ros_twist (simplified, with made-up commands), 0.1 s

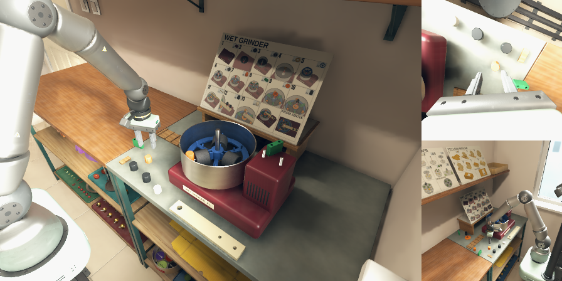R 473 85 933, -1 -1 -100, -41 91 0, 43. Base. Camera 64 -556 1494, 62 50 -60, 63 -78 0

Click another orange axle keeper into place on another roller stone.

twist: {linear: {x: -0.003, y: 0.035, z: -0.093}, angular: {x: -0.03, y: 0.00, z: 0.28}}
gripper: {position: 0.043}
cmd_vel: {linear: {x: 0.000, y: 0.000}, angular: {z: 0.00}}
